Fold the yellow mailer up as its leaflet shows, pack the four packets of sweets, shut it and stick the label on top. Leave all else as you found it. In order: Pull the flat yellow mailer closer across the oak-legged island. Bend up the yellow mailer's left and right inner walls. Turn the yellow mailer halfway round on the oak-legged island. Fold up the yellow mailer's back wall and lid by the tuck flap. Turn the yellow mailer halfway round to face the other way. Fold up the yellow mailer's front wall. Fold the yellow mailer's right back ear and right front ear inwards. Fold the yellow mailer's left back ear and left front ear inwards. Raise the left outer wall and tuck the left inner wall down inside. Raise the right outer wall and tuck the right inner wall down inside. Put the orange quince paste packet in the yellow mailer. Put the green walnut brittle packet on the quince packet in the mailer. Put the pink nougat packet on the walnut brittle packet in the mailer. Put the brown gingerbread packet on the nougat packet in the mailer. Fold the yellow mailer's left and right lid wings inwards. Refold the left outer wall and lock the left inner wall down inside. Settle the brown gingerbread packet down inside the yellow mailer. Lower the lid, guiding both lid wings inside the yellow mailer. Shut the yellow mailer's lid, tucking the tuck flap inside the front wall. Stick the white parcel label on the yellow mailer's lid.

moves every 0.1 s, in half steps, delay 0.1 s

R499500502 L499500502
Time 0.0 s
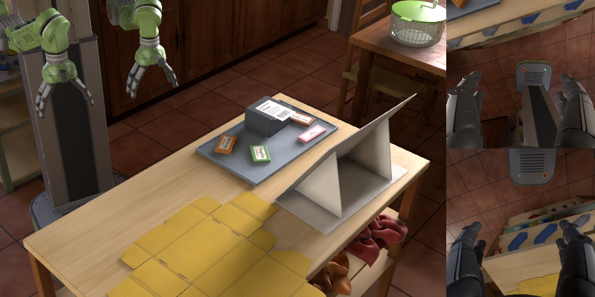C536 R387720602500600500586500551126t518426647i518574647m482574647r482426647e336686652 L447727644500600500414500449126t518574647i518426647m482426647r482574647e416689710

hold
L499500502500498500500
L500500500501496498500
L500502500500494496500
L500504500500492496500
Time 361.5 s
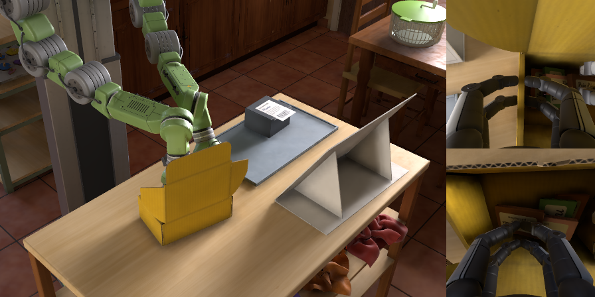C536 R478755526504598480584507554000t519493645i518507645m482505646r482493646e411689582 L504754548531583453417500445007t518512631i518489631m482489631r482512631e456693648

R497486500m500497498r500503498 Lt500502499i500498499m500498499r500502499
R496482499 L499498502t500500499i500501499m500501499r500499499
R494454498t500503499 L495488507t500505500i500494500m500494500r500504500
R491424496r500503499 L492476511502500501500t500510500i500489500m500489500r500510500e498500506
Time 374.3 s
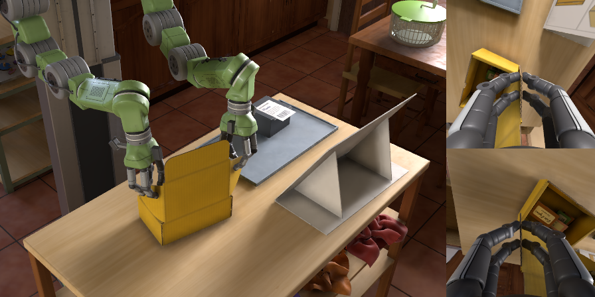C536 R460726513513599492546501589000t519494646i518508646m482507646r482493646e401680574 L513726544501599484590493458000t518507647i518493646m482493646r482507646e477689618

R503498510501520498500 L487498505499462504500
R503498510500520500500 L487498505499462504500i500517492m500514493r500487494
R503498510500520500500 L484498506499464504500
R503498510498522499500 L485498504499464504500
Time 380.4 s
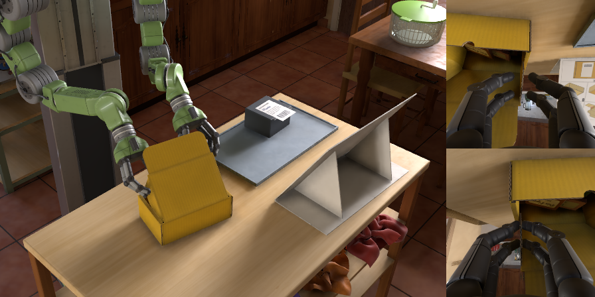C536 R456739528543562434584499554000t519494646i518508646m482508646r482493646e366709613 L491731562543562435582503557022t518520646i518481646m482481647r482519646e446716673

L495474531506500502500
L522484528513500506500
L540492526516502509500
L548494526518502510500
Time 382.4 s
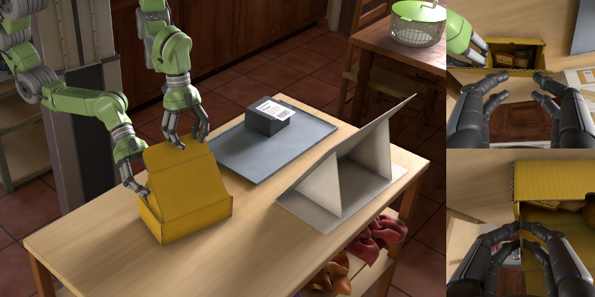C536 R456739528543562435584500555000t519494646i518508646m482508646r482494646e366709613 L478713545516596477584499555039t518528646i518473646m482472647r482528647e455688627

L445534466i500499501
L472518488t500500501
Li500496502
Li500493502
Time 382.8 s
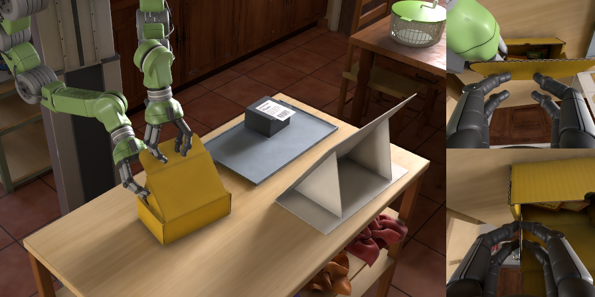C536 R456739528543562434584500555000t519494646i518508647m482507646r482494646e365709613 L470717540515596477584500555035t518528647i518477645m482472647r482528647e452689625

Li500492502
L500506503500500500500i500491502
Rt500505497i500493497m500493497r500507497 Li500491503
Rt500501500i500499500m500500501r500501500 Li500490503
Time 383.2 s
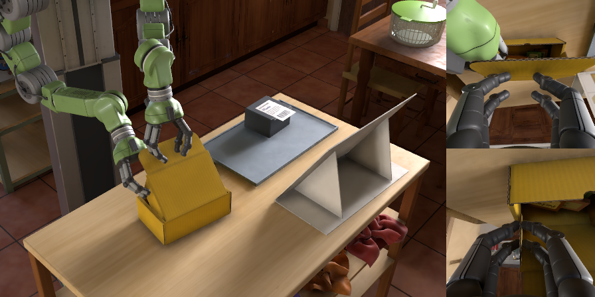C536 R456739528544561434584499555000t519493646i518508647m482508646r482493646e365709613 L470717540515596477584500555038t518528647i518474646m482472647r482528647e452689625

Rt500499500i500501500m500501500r500499500 L499504504
Rt500499500i500502500m500502500r500499500 Lt500500499i500491502
Rt500498499i500503499m500502499r500498499
Rt500498499m500503499r500498499
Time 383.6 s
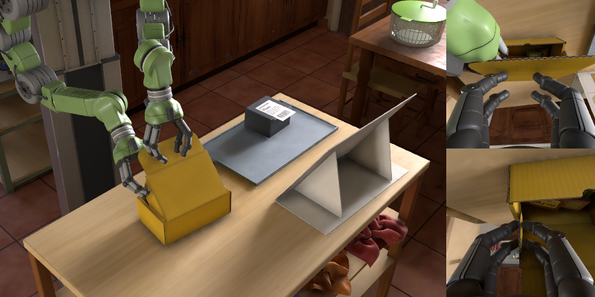C536 R456738528544561434584499555005t519489647i518510647m482510646r482490646e366709613 L470717540515596477584500555043t518528646i518469648m482472647r482528647e452689625

Rt500492499i500508500m500508500r500491499 Li500496500
Rt500490499i500509500m500509500r500490500
Rt499491500m500507501r500493501 Li500498500
Rt500497501
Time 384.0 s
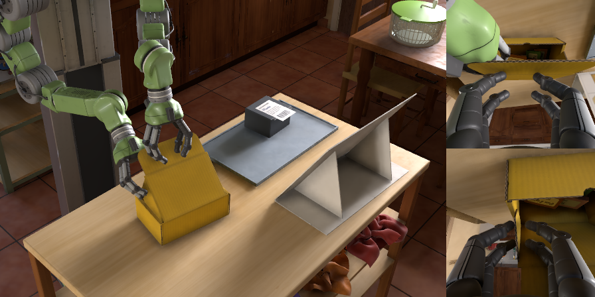C536 R456738528544561434584499555023t518479646i518518646m482518646r482482646e366709613 L470717541515596477584500555044t518528646i518468647m482472647r482528647e452689625

R495494511i500501500 Li500501500
R487484522502502501500t500502500
R480476532 Li500502500
R478472536 Li500503499
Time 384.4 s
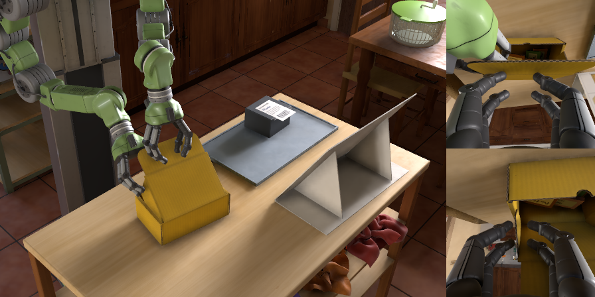C536 R453736532543562434584499554022t518481647i518519646m482519647r482481647e363708615 L470717541515596477584500555044t518528646i518468647m482472647r482528647e452689625

R478474536502500501500 Li500504499
R478474536503502500500
R472480519 Li500503500
R458490487 Li500503500
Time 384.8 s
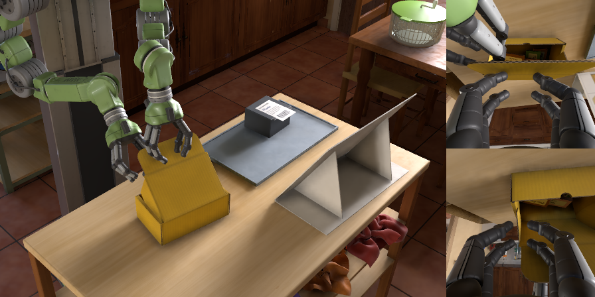C536 R447731537542563435584498554022t518481646i518519646m482519647r482481647e357706618 L470717541515596477584500555041t518528646i518471647m482472647r482528647e452689625

R449494464503500502500
R448492456508502506500
R455488456518504510500 Le501508496
R465484459527504514500
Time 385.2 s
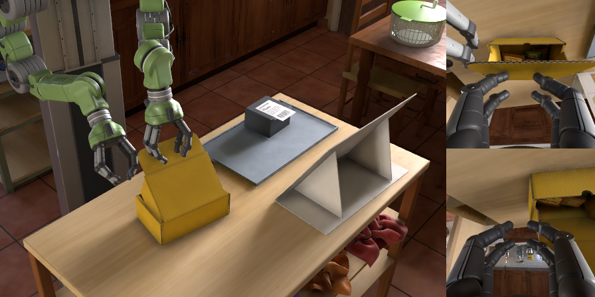C536 R436729528538571441585497552022t518481646i518519646m482519647r482481647e359704620 L470717541515596477584500555039t518528646i518473647m482472647r482528647e452690624

R472480460530504516500
R473478459532504517500
R477480469525504513500
R489486488513502506500
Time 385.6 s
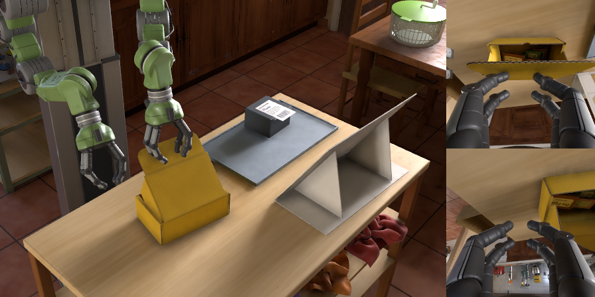C536 R431726521530585456587496549022t518481646i518519646m482519647r482481647e369699608 L471718540515596477584500555039t518528646i518473647m482472647r482528647e452690624

hold
Li500499500
hold
hold
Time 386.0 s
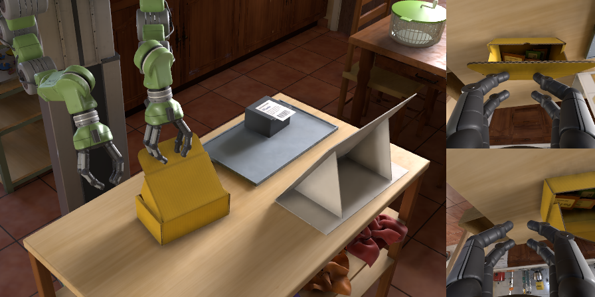C536 R431725521529585456587496549022t518481646i518519646m482519647r482481647e370698607 L470717541515596477584500555039t518528646i518473646m482472647r482528647e452690624

hold
R502502501 Li500499500
hold
Li500498500
hold
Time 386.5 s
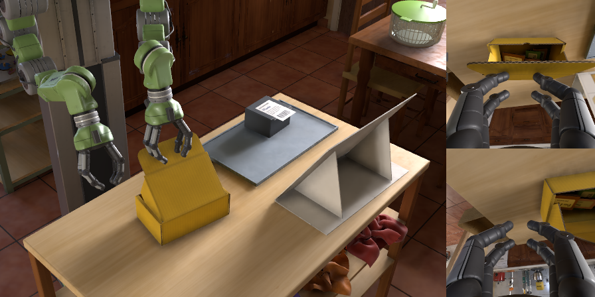C536 R431726521529585456587496549022t518481646i518519646m482519647r482481647e370698607 L470717541515596477584500555040t518528646i518472646m482472647r482528647e452690624

hold
R504480481518522498500t500502499i500497499m500496499r500504499 L494506508
R509464460538544495500t500505498i500492497m500491497r500509497e557462415 L487514515500498500500
R514464459539554490500t500501500i500498500m500497499r500503499e558466411 L486518517i500499501
R521480471532558486500i500502501m500503501r500497501e542470437 L487518515500498500500
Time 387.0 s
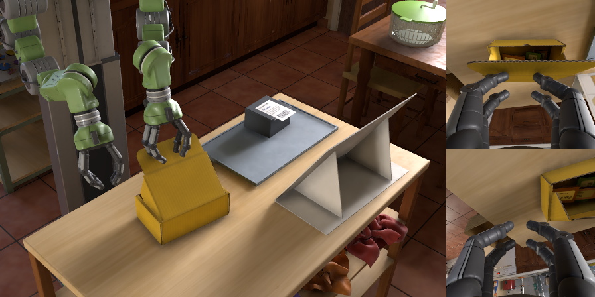C536 R433721515523592467596485523014t518484645i518514645m482513645r482487645e379693594 L469720543516596477583500556040t518528646i518473646m482472647r482528647e451692627

R525492481526560484500 L486518517500498500500i500498501
R528498488521562481500 L483516517500498500500
R529502493519564479500 L482516519500498500500
R530502492518564481500 L485516518
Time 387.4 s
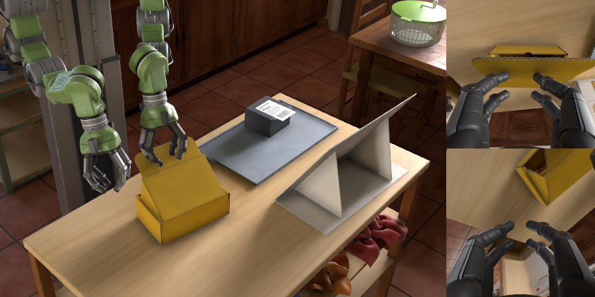C536 R438721511521594473595473481019t518482646i518518646m482518647r482482647e384687588 L466723545516596477582500557040t518528646i518472647m482472647r482528647e450694631

R531504490520564482500 L487518515500498500500
R531506490520564482500 L488520514
R531504490520564482500 L488520514
R531504490519564484500 L490522515
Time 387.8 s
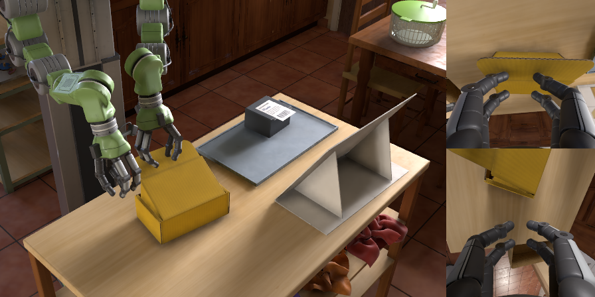C536 R445722509522595477570469436020t518482646i518518646m482518647r482482647e388683583 L463727548516596478582500558040t518528646i518472647m482472647r482528647e449697634

R530504492519564484500 L491522513
R530502492519564484500 L491524513
R531502490518564485500 L492524511
R531504490519564487500 L495524511
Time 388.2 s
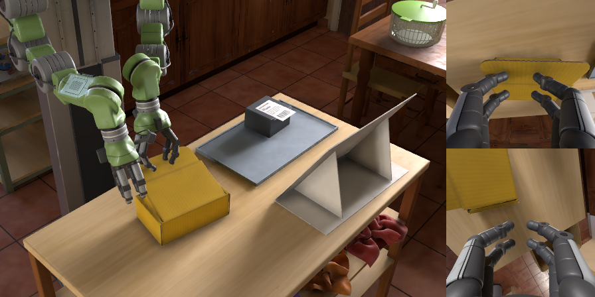C536 R452723506522596481529475408020t518482646i518518646m482518647r482482647e393679578 L461732550516596477582500558041t518528646i518472647m482472647r482528647e448699637

R531504490519564487500 L495524511
R530504489519564487500 L494524508
R531504490519564487500 L494524508
R530504492520564489500e524490476 L493524510
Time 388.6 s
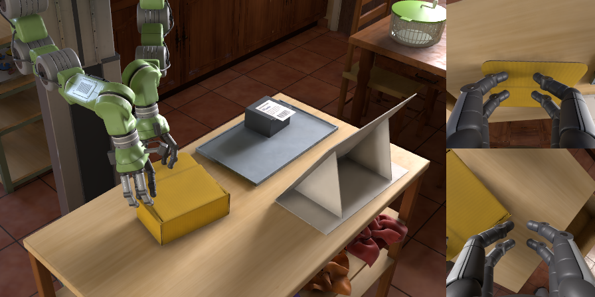C536 R459725503523596485474491404020t518482646i518518646m482518647r482482647e397674573 L460738552516596478582500558041t518528646i518471647m482472647r482528647e448702640

R530502492520566489500 L496526509
R531502490520566489500 L497526508
R531502490520564489500 L497522505i500501500
R531506495519560491500 L495524507
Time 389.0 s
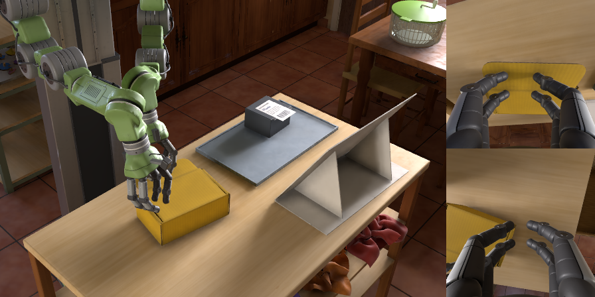C536 R466726501523597489432508427020t518482646i518518646m482518647r482482647e403670568 L459744553516596478582500558041t518528646i518471647m482472647r482528647e447705642

R531512512512538494500 L497514505
R534520531 L499506504
R536526542
R537526545498500499500
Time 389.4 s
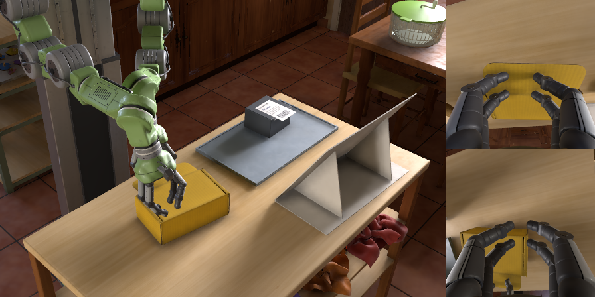C536 R474730506524597490421513440020t518482646i518518646m482518647r482482647e406670569 L459745553516596477582500558040t518528646i518472647m482472647r482528647e447706642

R537526545
R535524541
R520514524
R506504509
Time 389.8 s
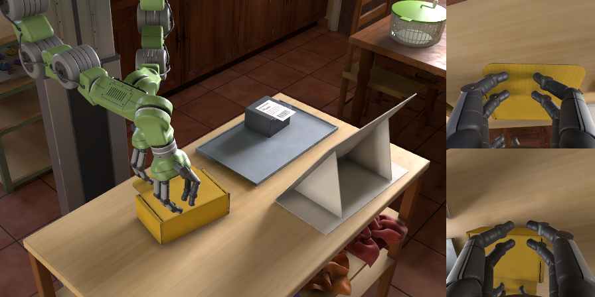C536 R480735513524596490421513440020t518482646i518518646m482518647r482482647e409672573 L459745554516596477582500558040t518528646i518472647m482472647r482528647e447706642

hold
hold
Re505542496 L500502503
hold
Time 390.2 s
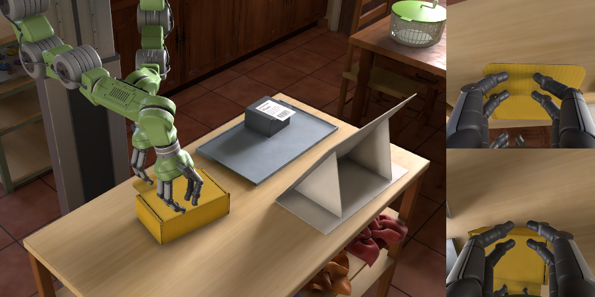C536 R481735513524596490421514440020t518482646i518518646m482518647r482482647e409672573 L459745554516596477582500558040t518528646i518472647m482472647r482528647e447706642

hold
R499496502
hold
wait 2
R498514503
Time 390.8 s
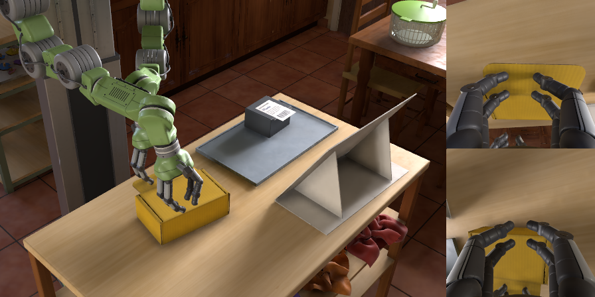C536 R481735513525596490421514440020t518482646i518518646m482518647r482482647e409672573 L459746554516596477582500558040t518528646i518472647m482472647r482528647e447706642

R498528503
R498534503
R499530502500502500500
R498530503 Li500501500
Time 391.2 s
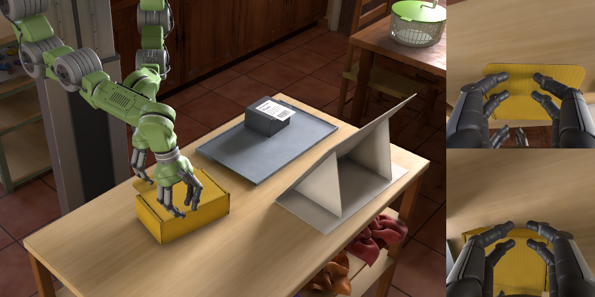C536 R480742513524597490421514441020t518482646i518518646m482518647r482482647e409675573 L459746554516596477582500558040t518528646i518472647m482472647r482528647e447706642

R499524502 L499498504
R499514502 L496484509
R499510504 L493472517
L488482524
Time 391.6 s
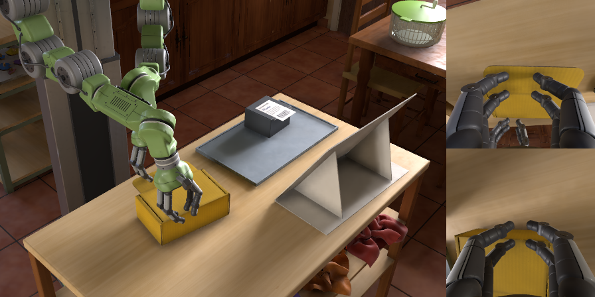C536 R480744513524597489421513441020t518482646i518518646m482516645r482482647e409676573 L458743555516596477582500558040t518528646i518473646m482472647r482528647e447705643

Rm500503502 L484502526
L485518521492500494500i500499500
Rm500504502 L489528516484500489500
Rm500504503 L493534510477500484500
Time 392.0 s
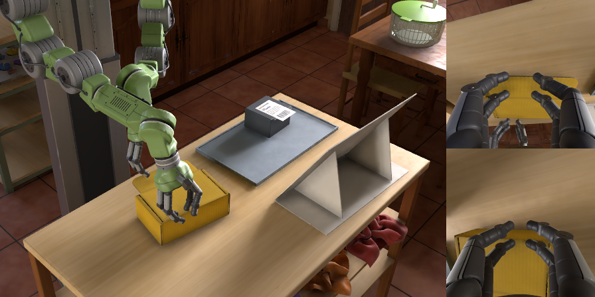C536 R480744513524597489421513441020t518482646i518518646m482516645r482482647e409676573 L455746560521593470582500558040t518528646i518472647m482472647r482528647e446708651

L497534505472500480500
Rm500505503 L500532503469500478500
L503530500467500477500m500499500
L505526496469500478500
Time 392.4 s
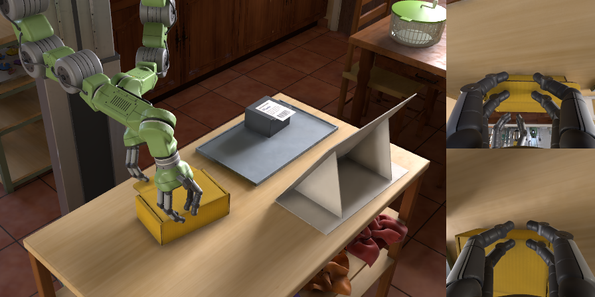C536 R480744513524596489421513441020t518482646i518518646m482517646r482482647e409676572 L455751559534581452581500558040t518528646i518472647m482473646r482527646e446714664

L507524493471500479500
Rm500505503 L506516495482500487500r500501501
Lm500499501
Lr500502501
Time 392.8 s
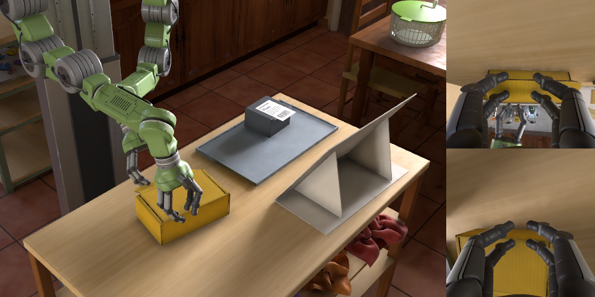C536 R480744513524596489421513441020t518482646i518518646m482517647r482482647e409676572 L456753558541570442582500558040t518528646i518472647m482472646r482527646e447717669

Rm500506502 L502504497500500500500m500499501
Lt500500501m500498501r500503501
hold
L504502498
Rm500506503 L505488496503500502500i500501500
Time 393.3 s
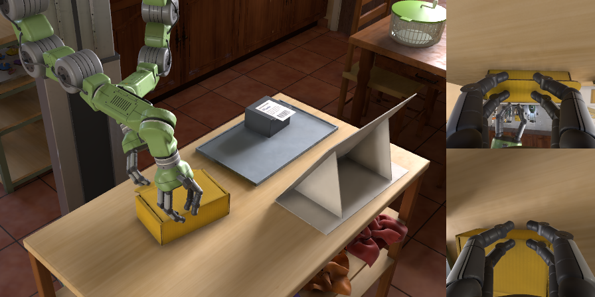C536 R480744514524596489421513441020t518482646i518518646m482517646r482482647e409676572 L456753558541570441582500558040t518528647i518472647m482472646r482527646e447717670

L505474493507500505500m500498501r500503501
Rm500507503 L506466492
L507460490503500502500m500501500r500499500
L508462489
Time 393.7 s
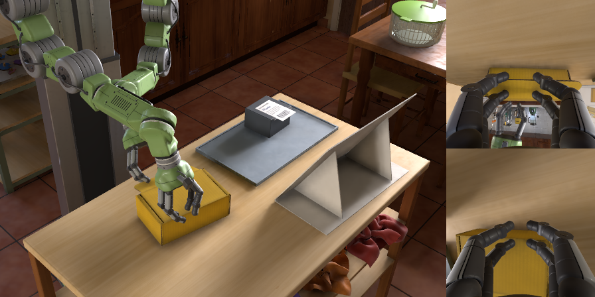C536 R481743513524596489421513441020t518482646i518518646m482518647r482482647e410676572 L457747558539573444582500557039t519528647i518473646m482471647r482529647e447715667

L508462486i500499501
L509464484
L513464482497498498500t500500499
L514466480495498497500
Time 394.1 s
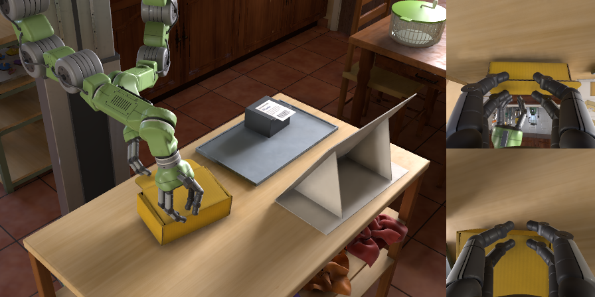C536 R481743513524596489421513441020t518482646i518518646m482517646r482482647e409675572 L458740555540572444582500557040t518528647i518472647m482472647r482528647e446714664

Rm500508503 L513468482
L514470480495500497500
Rm500509503 L515476479495500497500
L516482477495500497500
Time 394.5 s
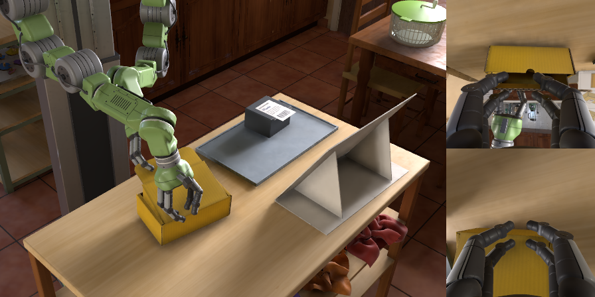C536 R480743513524596489421513441020t518482646i518518646m482516646r482482647e409675572 L461734552541570442582499557041t519528646i518472647m482472647r482528647e446713660

Rm500510504 L517484475t500500501
Rm500510504 L510492485
Rm500510504 L503496495i500500499
Lm500500499
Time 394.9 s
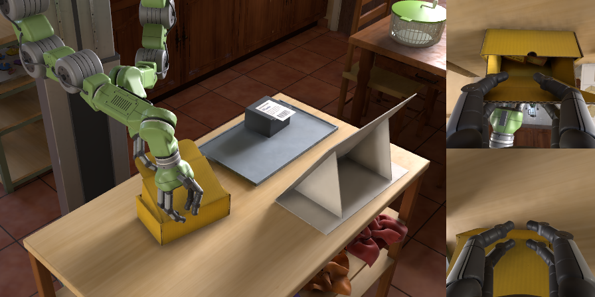C536 R481743513524596489421513441020t518482646i518518646m482517646r482482647e409675572 L464732548542568441582500558041t519528647i518472647m482472647r482528647e446713658

Rm500511504
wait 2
Rm500511504
L500502500t500500499
Li500501500
hold
Rm500512504
hold
R497512505m500512505 L499496502r500500499
R497506505 L497490505
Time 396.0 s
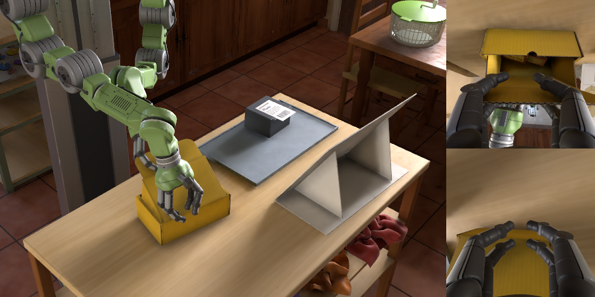C536 R481743513524596489421513441020t518482646i518518646m482518646r482482647e409675572 L464732548542568441582499558040t519528646i518472646m482472646r482528647e446713658

R498502503 L495482507502500501500i500500501m500500501
R498500499 L496480509
R500502497 L492480511505500503500
R498508499m500508501 L490482515508500506500r500500501
